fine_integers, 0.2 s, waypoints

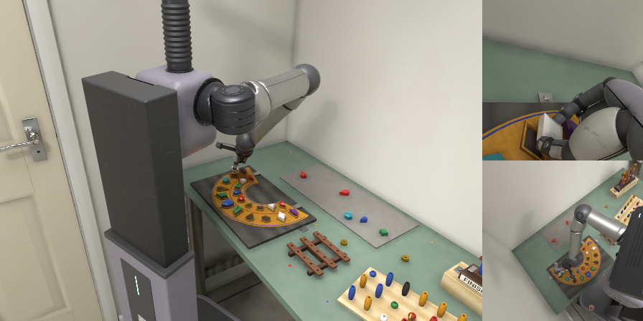R 377 85 817, -11 23 -97, 90 44 0, 9, tips 14 24 104, 13 53 105, 5 38 52, -9 36 46. Base. Camera -570 -684 1527, 69 54 -49, 62 -78 1
37698,8495,81679,-15375,-24767,-2082,894,1363,2392,10402,1338,5314,10528,529,3778,5230,-908,3607,4648,0,0,0

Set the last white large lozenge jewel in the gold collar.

37321,8887,81255,-15186,-24845,-2069,0,1492,3593,10038,1497,4129,10152,526,3780,5222,-911,3610,4640,-8,6,2
